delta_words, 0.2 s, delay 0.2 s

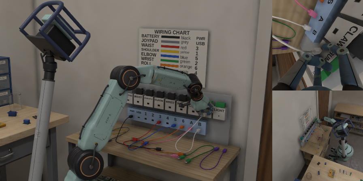R 358 484 1624, 37 74 56, 42 -67 61, 34, tips 0 28 102, 21 11 147, -20 12 146. Base. Camera 652, 0 22 98, 100 -1 0

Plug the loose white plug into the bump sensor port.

R left 6 near 8 ccw 1 close 1t500500500i499499499m500500500 B500500500
